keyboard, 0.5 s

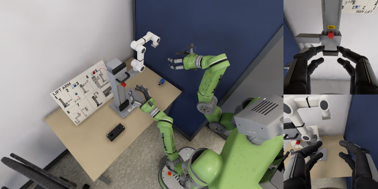R 195 642 666, -63 50 59, 71 5 71, 44, tips 18 -30 147, 18 30 147, -18 31 147, -18 -30 147. L -26 768 534, -70 -27 67, -69 0 -72, 37, tips 18 26 147, 18 -27 147, -18 -27 147, -18 27 147. Base. Camera 1860, 2 83 55, 100 -2 0

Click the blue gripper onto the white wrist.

R> d5 r18 w9 i13 q1 l6 x1 L> x1
